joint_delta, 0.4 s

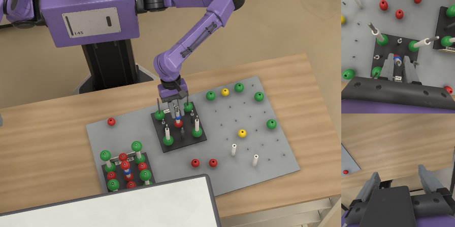R joints 156 -3 -23 77 42 -98 8, 528 -363 1089, 0 0 -100, 0 -100 0, 94. L joints 137 65 49 125 58 85 43, 494 267 929, 42 7 -90, 17 -99 0, 23. Torso joints 648. Base. Camera 1349 203 2542, -47 2 -88, 12 99 -4

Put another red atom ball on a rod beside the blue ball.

R499500500500500500500500 L530475524448556538438500 B500500500
